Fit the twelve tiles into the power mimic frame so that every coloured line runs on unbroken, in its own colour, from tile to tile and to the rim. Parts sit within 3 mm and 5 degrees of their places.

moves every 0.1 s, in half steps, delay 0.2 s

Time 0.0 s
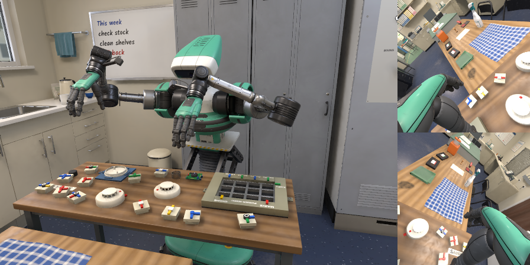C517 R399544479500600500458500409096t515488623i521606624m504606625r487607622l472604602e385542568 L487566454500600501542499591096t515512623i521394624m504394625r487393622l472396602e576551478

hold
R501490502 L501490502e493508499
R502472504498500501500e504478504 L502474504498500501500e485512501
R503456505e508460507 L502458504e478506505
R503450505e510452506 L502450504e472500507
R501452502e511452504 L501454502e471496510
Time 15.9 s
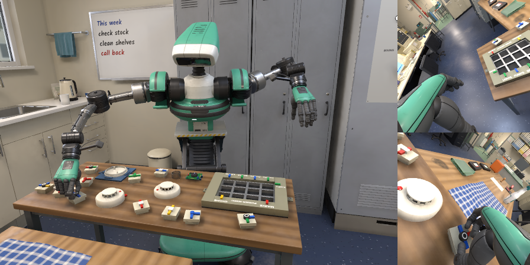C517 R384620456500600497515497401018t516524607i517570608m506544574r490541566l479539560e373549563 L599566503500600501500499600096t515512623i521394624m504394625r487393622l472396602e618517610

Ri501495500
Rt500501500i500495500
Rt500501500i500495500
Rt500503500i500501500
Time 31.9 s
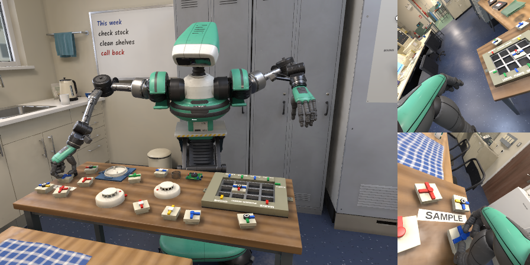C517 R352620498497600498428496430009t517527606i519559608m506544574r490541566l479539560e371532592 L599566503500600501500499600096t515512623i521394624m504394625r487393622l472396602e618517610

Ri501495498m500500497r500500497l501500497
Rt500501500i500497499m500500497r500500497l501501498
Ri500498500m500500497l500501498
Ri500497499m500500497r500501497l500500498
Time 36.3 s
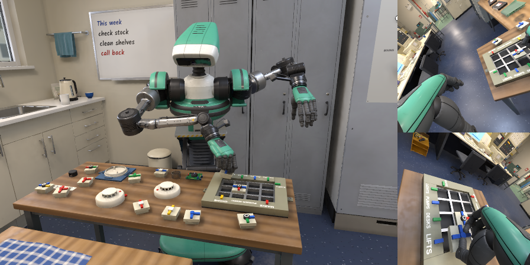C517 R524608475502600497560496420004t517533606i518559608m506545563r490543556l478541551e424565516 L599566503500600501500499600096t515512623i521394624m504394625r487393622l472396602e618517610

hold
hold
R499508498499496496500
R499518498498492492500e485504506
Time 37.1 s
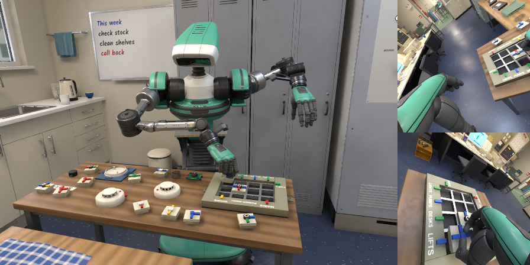C517 R525613475506600496564493423004t517533606i518559608m506545563r490543556l478541551e423566517 L599566503500600501500499600096t515512623i521394624m504394625r487393622l472396602e618517610

R501504504
R499502504
R502500499
R503500497
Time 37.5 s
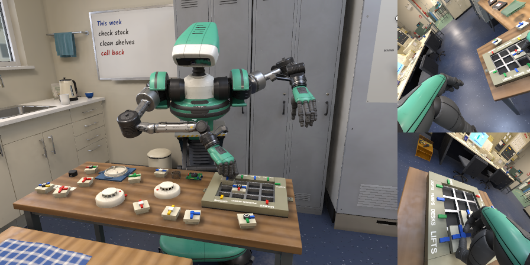C517 R525615475506600496564493424004t517533606i518559608m506545563r490543556l478541551e423568518 L599566503500600501500499600096t515512623i521394624m504394625r487393622l472396602e618517610

R499500498
R494500502
R498500499
R501500498
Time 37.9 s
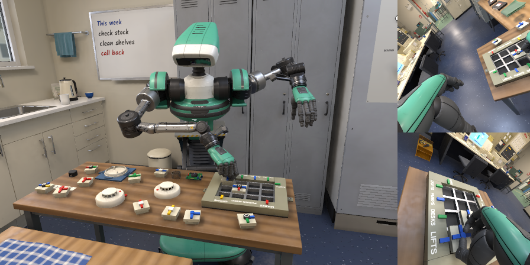C517 R525615475506600496564493424004t517533606i518559608m506545563r490543556l478541551e423568518 L599566503500600501500499600096t515512623i521394624m504394625r487393622l472396602e618517610

R500502500
R499502504
R502502501
R504502499t499502498
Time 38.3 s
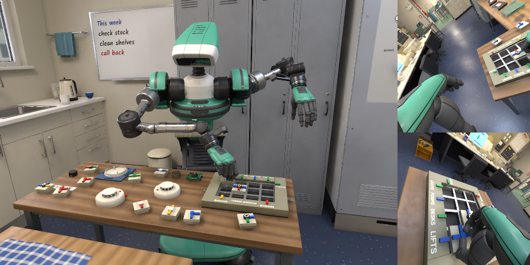C517 R525615475506600496564493424004t517533606i518559608m506545563r490543556l478541551e423568518 L599566503500600501500499600096t515512623i521394624m504394625r487393622l472396602e618517610

R502504499t499501499i501494497
R498508501
R496512501t499502499
R498512501i502493496
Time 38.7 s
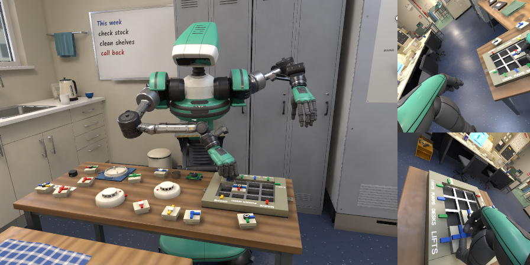C517 R526616475506600496564493424004t517533606i518559608m506545563r490543556l478541551e424568518 L599566503500600501500499600096t515512623i521394624m504394625r487393622l472396602e618517610

hold
Rt499502498
Rt499503498i501493496
hold
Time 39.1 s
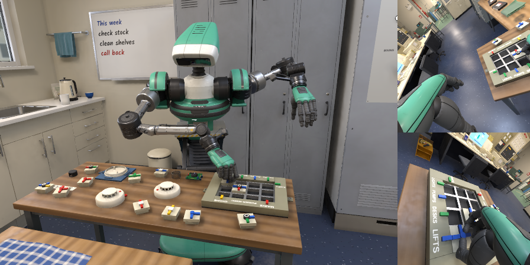C517 R525618475506600496564493423004t517533606i519559608m506545563r490543556l478541551e423569519 L599566503500600501500499600096t515512623i521394624m504394625r487393622l472396602e618517610

Ri500494497
Rt500501499i500498499
Rt500499500i501500500
Rt501498500i501501500
Rt500497500i500502500
Rt500497500i500503500
Rt500493502i499508500m500500502r500499501l500499501
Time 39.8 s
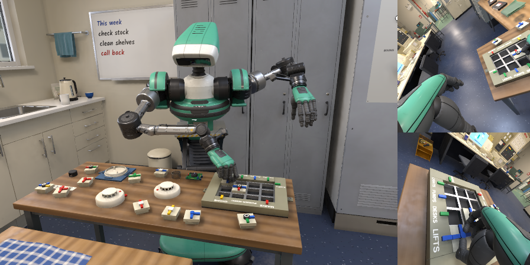C517 R525618475506600496564493424006t517532606i519560608m506545563r490543556l478541551e423569519 L599566503500600501500499600096t515512623i521394624m504394625r487393622l472396602e618517610

Rt500490502i499509500m500499506r500497503l501499504
Rt500489502m500498507r500498506l500499503
Rt500491501i499503500m500499507r500500505l501499506
Rt500494500i499501499m500500505r500500503
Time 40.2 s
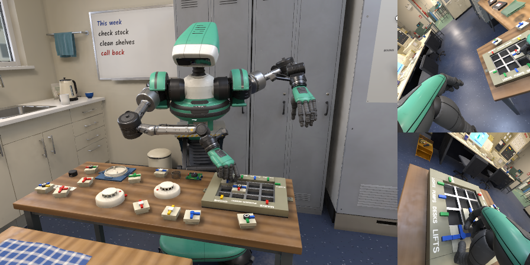C517 R525618475506600496564493424016t517525606i518568608m506544567r490541558l478540554e423569518 L599566503500600501500499600096t515512623i521394624m504394625r487393622l472396602e618517610

Rr500500502l501499504
R498500501m500501502r500500502
R499490502t501497500r500500502
R494476502t501498500m500500501r500500502
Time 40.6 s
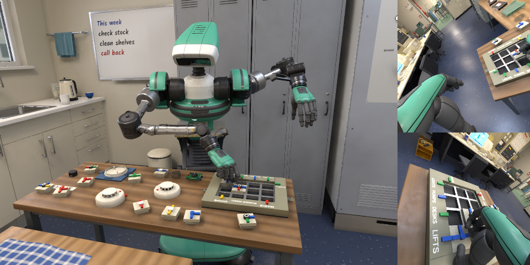C517 R526618475506600496564493424021t517521606i517570607m506543573r490540563l479539558e423569518 L599566503500600501500499600096t515512623i521394624m504394625r487393622l472396602e618517610

R481462499500500500500t500503500r500500502
R463458500501500502500t500505500
R434470502501502504500t500505500
R411484500502502506500t500503500e429476522
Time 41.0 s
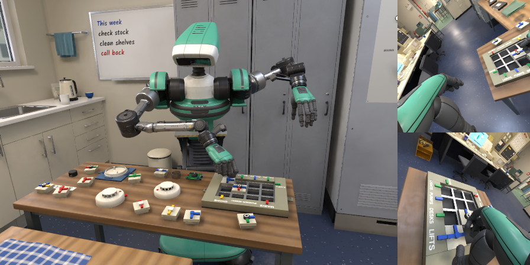C517 R523612475506600496564493423022t517520606i517570607m506544574r490540565l479539559e422567518 L599566503500600501500499600096t515512623i521394624m504394625r487393622l472396602e618517610

R397494502502502506500e420476533
R392498501501502504500e417478544
R390500502
R390500502501502502500
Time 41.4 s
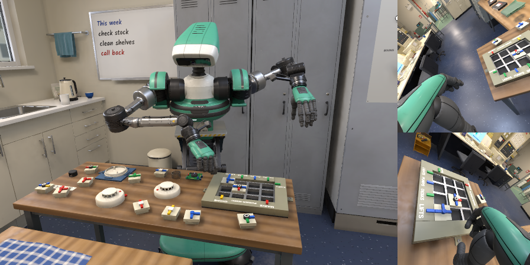C517 R503609475502600497563496422018t517524606i517570607m506544574r490540566l479539559e407563523 L599566503500600501500499600096t515512623i521394624m504394625r487393622l472396602e618517610

R390500502
R390498502502502499500
R390498502502504499500
R392500499
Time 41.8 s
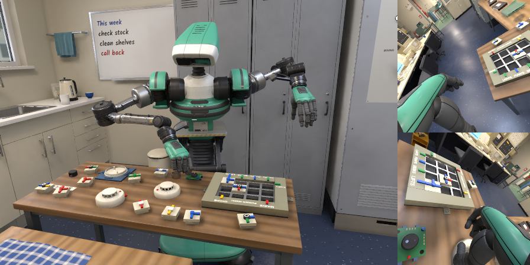C517 R479609476502600497562496422018t517524606i517570607m506544574r490540566l479539559e390559536 L599566503500600501500499600096t515512623i521394624m504394625r487393622l472396602e618517610

R392500501500502500500
R390500502500502500500
R390498502
R390500500501502502500
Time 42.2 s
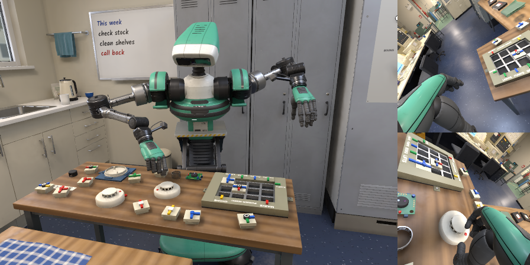C517 R456609476502600497560496420018t517524606i517570607m506544574r490540566l479539559e378553552 L599566503500600501500499600096t515512623i521394624m504394625r487393622l472396602e618517610

R390500500501504502500
R392498501
R390498502500502500500
R390500502500502500500
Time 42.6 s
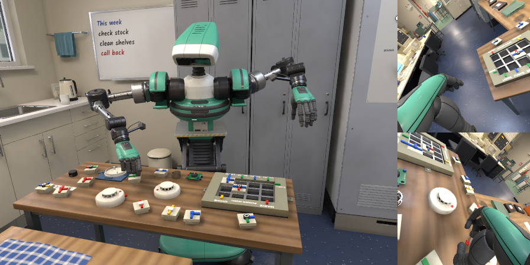C517 R432609476501600497559497419018t517524606i517570607m506544574r490540566l479539559e372547565 L599566503500600501500499600096t515512623i521394624m504394625r487393622l472396602e618517610

R390500500500502500500
R390500500500502500500
R390500500500502500500
R392498501500502500500
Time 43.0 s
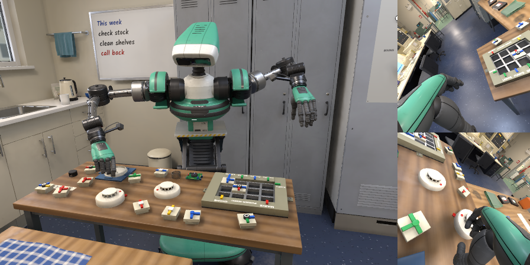C517 R408609476502600497557496418018t517524606i517570607m506544574r490540566l479539559e370542574 L599566503500600501500499600096t515512623i521394624m504394625r487393622l472396602e618517610

R390500502500502500500
R390500502501502502500
R392500501501502502500
R392498499500504500500
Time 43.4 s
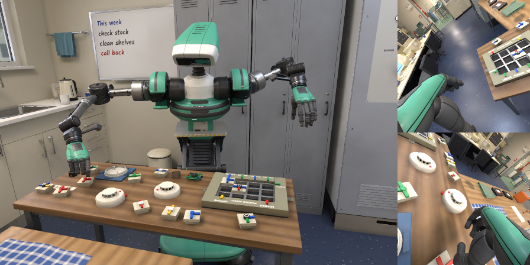C517 R384609476502600497556496417018t517524606i517570607m506544574r490540566l479539559e370540577 L599566503500600501500499600096t515512623i521394624m504394625r487393622l472396602e618517610

R390498500
R392500501
R399502501501502502500
R409504501e510514454
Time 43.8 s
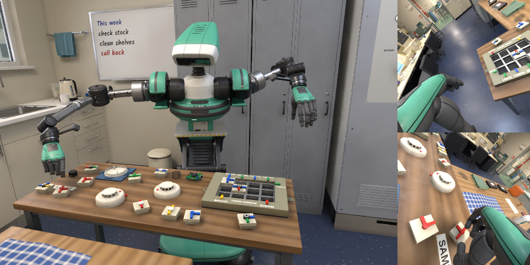C517 R360609476502600497554496416018t517524606i517570607m506544574r490540566l479539559e370542574 L599566503500600501500499600096t515512623i521394624m504394625r487393622l472396602e618517610

R434506500501502502500
R458502499499502502500
R482504501
hold
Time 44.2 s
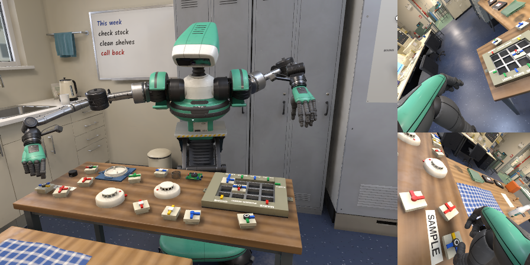C517 R344610476502600497554497416018t517524606i517570607m506544574r490540566l479539559e372546565 L599566503500600501500499600096t515512623i521394624m504394625r487393622l472396602e618517610

hold
hold
R500508500
R500516500
R502526499
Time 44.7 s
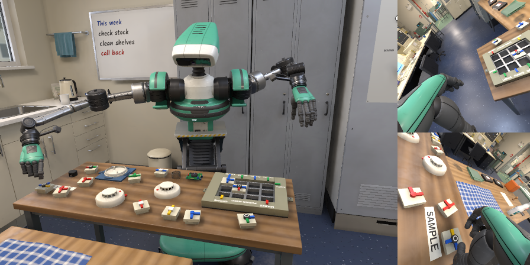C517 R342610476501600497553497416018t517524606i517570607m506544574r490540566l479539559e373547563 L599566503500600501500499600096t515512623i521394624m504394625r487393622l472396602e618517610

R502532499
R502532499
R502528499
R500520500
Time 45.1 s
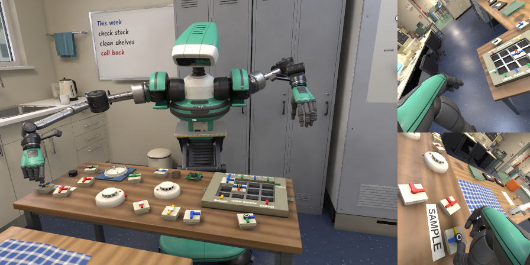C517 R343615476501600497553497416018t517524606i517570607m506544574r490540566l479539559e373548562 L599566503500600501500499600096t515512623i521394624m504394625r487393622l472396602e618517610

R500512500
hold
hold
R500502500
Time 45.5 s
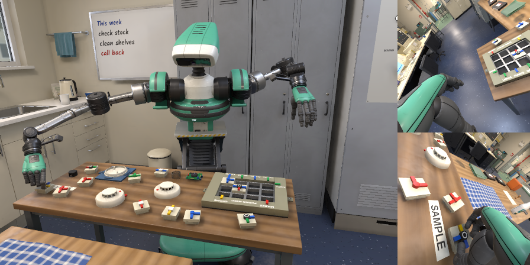C517 R343620476501600497553497416018t517524606i517570607m506544574r490540566l479539559e374550560 L599566503500600501500499600096t515512623i521394624m504394625r487393622l472396602e618517610

hold
R500504500
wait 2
Rt500501501i500498501
Rt500503501i500495501
hold
Rt501504500i501495500
Ri501495500
